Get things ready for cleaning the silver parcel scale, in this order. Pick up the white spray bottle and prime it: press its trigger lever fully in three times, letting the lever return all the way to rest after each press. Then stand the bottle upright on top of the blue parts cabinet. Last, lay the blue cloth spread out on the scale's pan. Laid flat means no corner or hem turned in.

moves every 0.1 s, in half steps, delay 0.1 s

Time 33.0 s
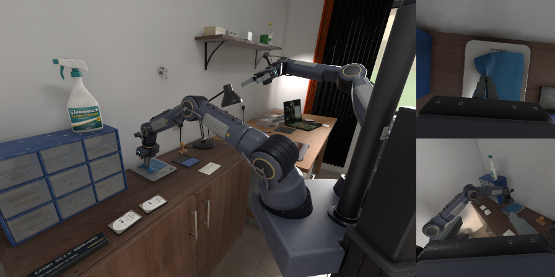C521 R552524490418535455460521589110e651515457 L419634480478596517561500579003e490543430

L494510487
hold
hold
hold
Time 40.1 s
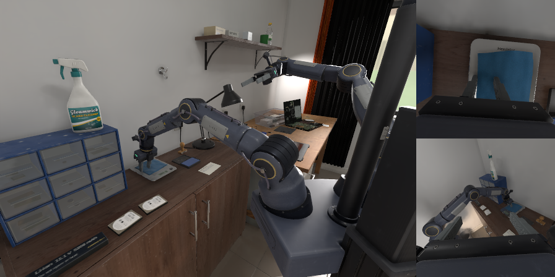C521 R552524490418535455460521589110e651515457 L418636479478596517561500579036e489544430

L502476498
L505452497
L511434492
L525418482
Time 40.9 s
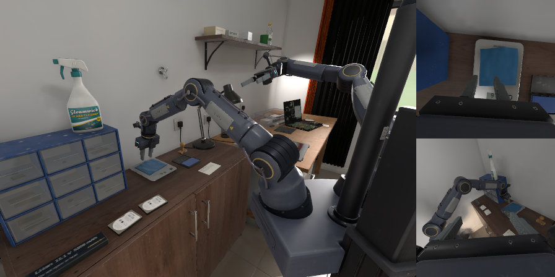C521 R552524490418535455460521589110e651515457 L425615474478596517561500579037e496524424

L523462482
L514482490
hold
hold
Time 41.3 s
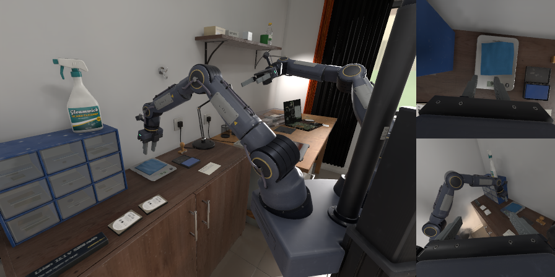C521 R552524490418535455460521589110e651515457 L430606470478596517561500579037e501514420

hold
hold
hold
hold
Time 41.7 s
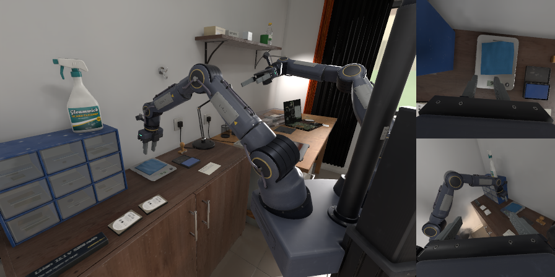C521 R552524490418535455460521589110e651515457 L430606469478596517561500579037e501515420

hold
hold
hold
hold
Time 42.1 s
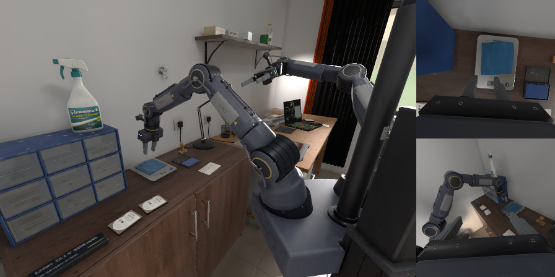C521 R552524490418535455460521589110e651515457 L430606469478596517561500579037e501515420

done
